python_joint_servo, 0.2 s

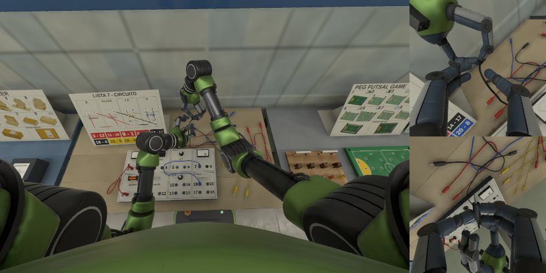R joints -25 34 84 25 -107 162, 528 48 195, -41 -14 -90, -44 -83 33, 6, tips 0 -13 130, 12 10 129, -12 10 129. L joints -7 -16 134 37 -85 31, 495 76 208, 87 -29 -39, -48 -68 -56, 23, tips 0 21 145, 12 -19 146, -12 -19 147. Torso joints 637. Base. Head 0 62. Camera 96 1 825, 47 0 -88, 0 -100 0
right.servo_j([-0.445, 0.600, 1.462, 0.429, -1.866, 2.819])
right.gripper.move(0.006)
right.move_thumb(0.000, -0.013, 0.130)
right.move_index(0.012, 0.010, 0.129)
right.move_middle(-0.012, 0.010, 0.129)
left.servo_j([-0.130, -0.276, 2.334, 0.653, -1.485, 0.539])
left.gripper.move(0.023)
left.move_thumb(0.000, 0.021, 0.145)
left.move_index(0.012, -0.019, 0.146)
left.move_middle(-0.012, -0.019, 0.147)
torso.move(0.637)
base.move(0.000, 0.000, 0.000)
head.move(0.000, 1.082)

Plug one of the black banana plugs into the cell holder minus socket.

right.gripper.move(0.000)
right.move_thumb(0.000, -0.009, 0.128)
right.move_index(0.012, 0.006, 0.127)
right.move_middle(-0.012, 0.006, 0.127)
left.servo_j([-0.176, -0.237, 2.282, 0.615, -1.445, 0.573])
left.gripper.move(0.015)
left.move_thumb(0.000, 0.016, 0.145)
left.move_index(0.012, -0.015, 0.146)
left.move_middle(-0.012, -0.015, 0.147)
base.move(0.000, 0.000, 0.001)
